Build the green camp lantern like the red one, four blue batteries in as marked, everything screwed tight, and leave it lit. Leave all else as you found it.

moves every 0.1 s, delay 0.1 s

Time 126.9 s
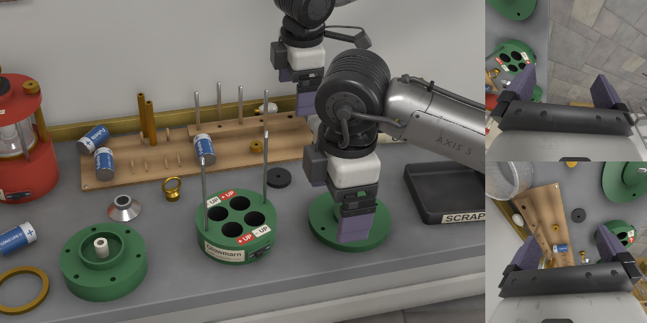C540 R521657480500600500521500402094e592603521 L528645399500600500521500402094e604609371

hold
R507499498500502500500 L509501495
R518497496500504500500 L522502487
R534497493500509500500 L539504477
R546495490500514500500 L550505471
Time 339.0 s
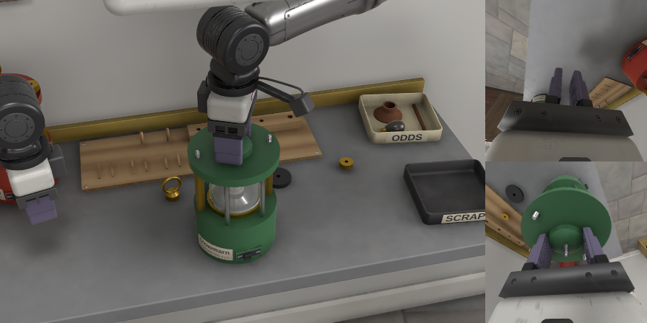C540 R494649436499600500480500402054e563592478 L424665418500600501459499591016e364571388

hold
R500501500500500500510
R500501500500500500508
hold
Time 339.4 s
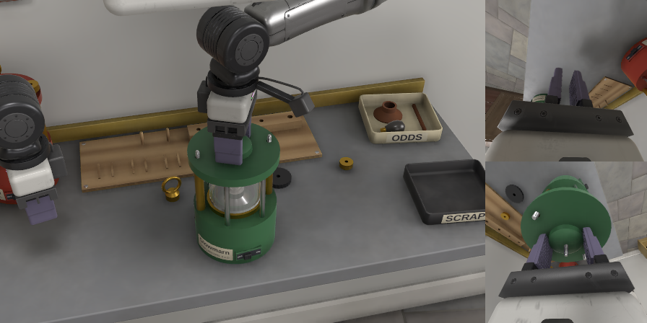C540 R494649436499600500480500402054e563592478 L424665418500600501459499591016e364571388

hold
hold
hold
hold
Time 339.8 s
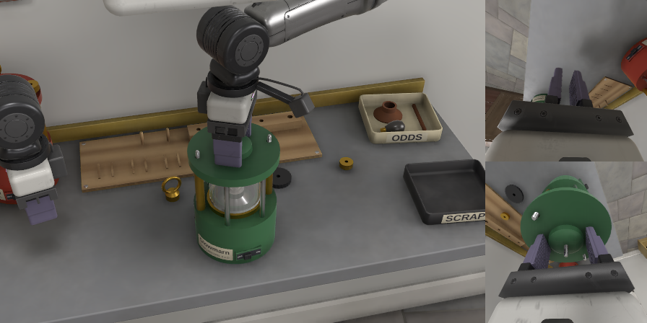C540 R494650436499600500480500402062e563592478 L424665418500600501459499591016e364571388

hold
hold
R500487500
R503473501500499500478e500491510
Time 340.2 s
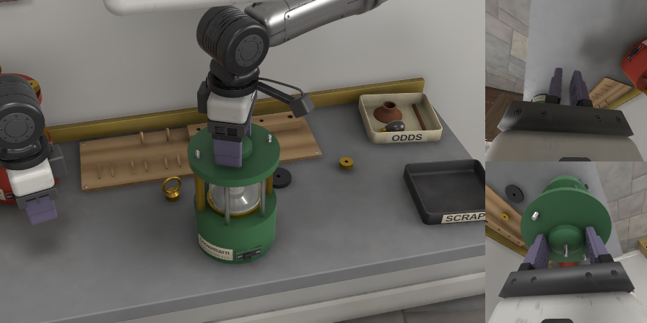C540 R494649436499600500480500402062e563592479 L424665418500600501459499591016e364571388

R514468511500497500500e512482518
R527472523500495500500e528475522
R539486533500494500500e544471520
R545502537500493500500e553470514
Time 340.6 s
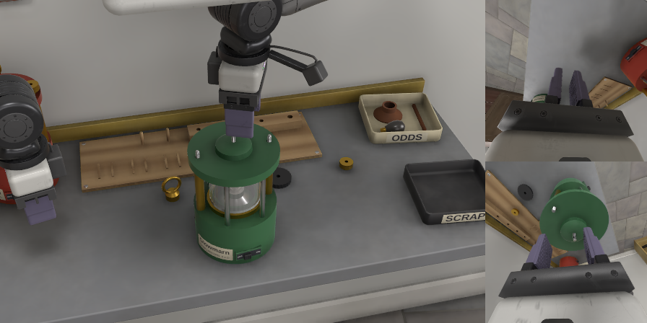C540 R502637442499600500485500401046e574582487 L424665418500600501459499591016e364571388

R546515538500492500500e554470507
R545522537500491500500e548472502
R542528535500491499500
R540533533500491499500
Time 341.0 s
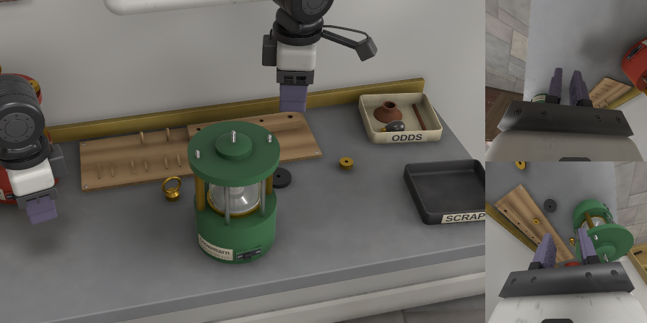C540 R521644458499600500497500400040e595571488 L424665418500600501459499591016e364571388

R537538531500491500500
R534543529500491500500
R531547525501491500500
R526551522501492500500e498507496
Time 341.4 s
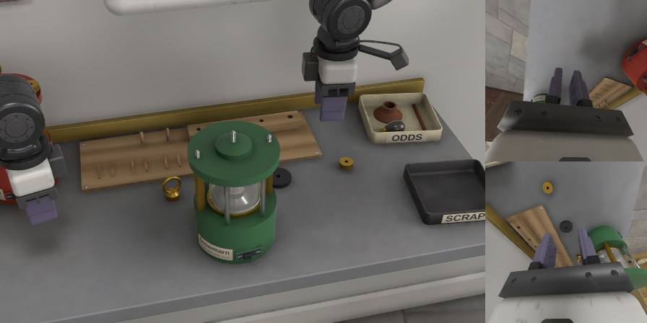C540 R537661471500600499510499401040e602568485 L424665418500600501459499591016e364571388

R522554517500493500500e489513497
R516553514500494500500
R509545507500496500500
R503533502
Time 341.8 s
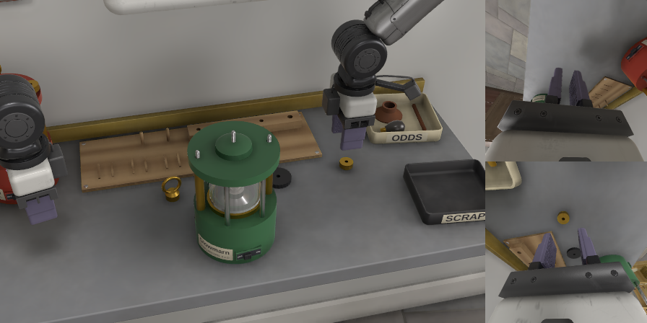C540 R545683478500600500520500402040e597575483 L424665418500600501459499591016e364571388

R500517500
R500505500
hold
R500500500
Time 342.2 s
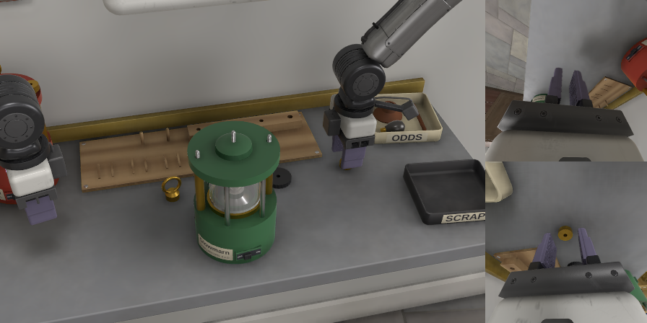C540 R546690478500600500521500402040e594578482 L424665418500600501459499591016e364571388

R500502500
R500509501
R500515501501499500500
R500511500
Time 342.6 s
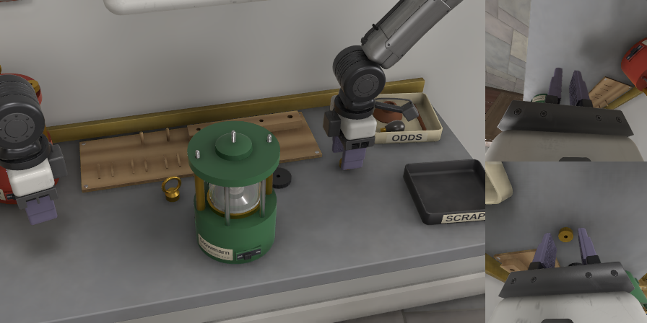C540 R546692478500600500521500402040e593580481 L424665418500600501459499591016e364571388

R500504500
hold
R500500500500500500480
hold
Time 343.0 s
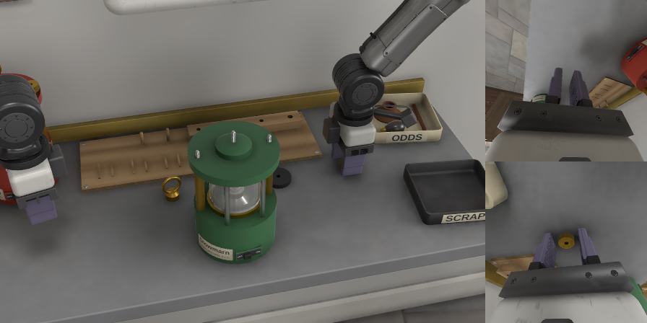C540 R546694478500600501522501402040e592581481 L424665418500600501459499591016e364571388

hold
hold
hold
hold
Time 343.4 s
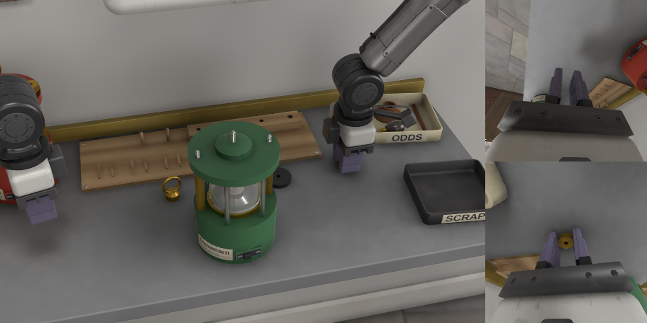C540 R546694478500600501522501402024e592581481 L424665418500600501459499591016e364571388

R500500500500500500493
R500500500500500500493
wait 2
R500486500
R498471498499497500500
R490457491500491500500e511477514
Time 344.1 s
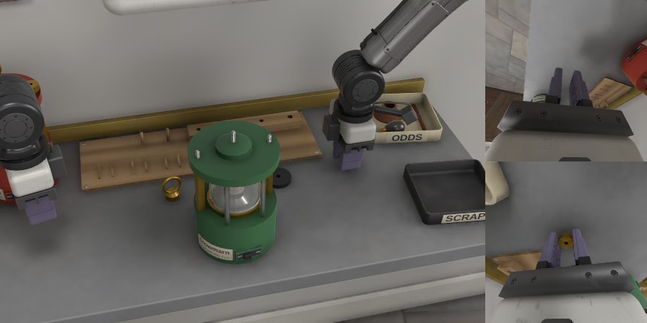C540 R545688478500600500523500403024e595577482 L424665418500600501459499591016e364571388

R480450481500485500500e505477516
R472449472500481500500
R469452468499478500500e495492509
R467453467499476500500e488497508
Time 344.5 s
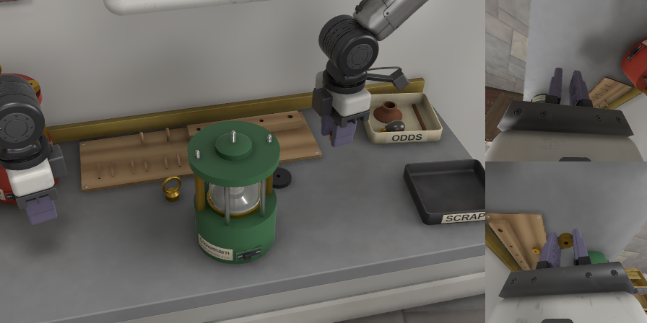C540 R535667468499600500548500412024e596570488 L424665418500600501459499591016e364571388

R466454466500475500500e478497513
R465455466500475500500
R465456465500475500500
R465456465500477500500
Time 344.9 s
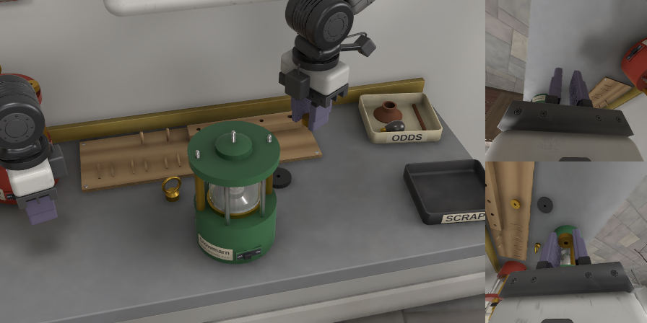C540 R520648453499600500576501435024e584569494 L424665418500600501459499591016e364571388

R466461465500479500500
R471480471500484500500
R479501479500490500500
R489513489499495500500
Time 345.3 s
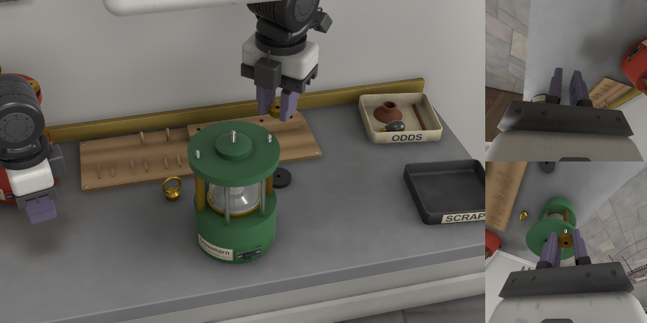C540 R508639441499600500589501455024e565572496 L424665418500600501459499591016e364571388

R497514497
R500509500
hold
R500501500
